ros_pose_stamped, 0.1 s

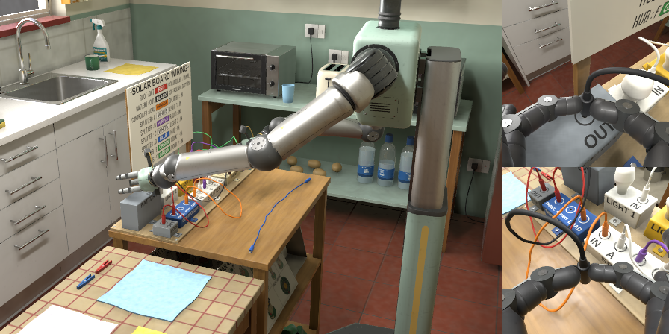R 557 -21 145, 62 60 -50, 69 -72 0, 6, tips 0 -13 128, 23 77 145, 0 10 132, -23 77 146. L 796 167 141, 64 -64 -42, -72 -69 -4, 5, tips 0 13 128, 23 -78 145, 0 -10 132, -23 -78 146. Base. Camera -57 1860 947, 25 -89 -37, -96 -28 1
right_pose: {position: {x: 0.5574, y: -0.0208, z: 0.1448}, orientation: {x: -0.804, y: -0.322, z: -0.463, w: 0.188}}
right_gripper: {position: 0.0056}
right_thumb: {thumb_x: 0.0000, thumb_y: -0.0135, thumb_z: 0.1281}
right_index: {index_x: 0.0230, index_y: 0.0772, index_z: 0.1452}
right_middle: {middle_x: 0.0000, middle_y: 0.0098, middle_z: 0.1318}
right_ring: {ring_x: -0.0230, ring_y: 0.0772, ring_z: 0.1457}
left_pose: {position: {x: 0.7959, y: 0.1671, z: 0.1414}, orientation: {x: 0.772, y: -0.338, z: 0.501, w: 0.196}}
left_gripper: {position: 0.0053}
left_thumb: {thumb_x: 0.0000, thumb_y: 0.0132, thumb_z: 0.1284}
left_index: {index_x: 0.0230, index_y: -0.0780, index_z: 0.1448}
left_middle: {middle_x: 0.0000, middle_y: -0.0098, middle_z: 0.1323}
left_ring: {ring_x: -0.0230, ring_y: -0.0775, ring_z: 0.1455}
base: {forward: 0.0000, left: 0.0000, turn_left: 0.000}

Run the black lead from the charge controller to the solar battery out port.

right_pose: {position: {x: 0.5572, y: -0.0207, z: 0.1449}, orientation: {x: -0.805, y: -0.322, z: -0.462, w: 0.188}}
right_gripper: {position: 0.0000}
right_thumb: {thumb_x: 0.0000, thumb_y: -0.0066, thumb_z: 0.1241}
right_index: {index_x: 0.0230, index_y: 0.0776, index_z: 0.1452}
right_middle: {middle_x: 0.0000, middle_y: 0.0008, middle_z: 0.1268}
right_ring: {ring_x: -0.0230, ring_y: 0.0776, ring_z: 0.1452}
left_pose: {position: {x: 0.7967, y: 0.1665, z: 0.1389}, orientation: {x: 0.772, y: -0.341, z: 0.501, w: 0.191}}
left_gripper: {position: 0.0000}
left_thumb: {thumb_x: 0.0000, thumb_y: 0.0053, thumb_z: 0.1234}
left_index: {index_x: 0.0230, index_y: -0.0781, index_z: 0.1448}
left_middle: {middle_x: 0.0000, middle_y: 0.0022, middle_z: 0.1253}
left_ring: {ring_x: -0.0230, ring_y: -0.0768, ring_z: 0.1457}
base: {forward: 0.0000, left: -0.0001, turn_left: 0.000}
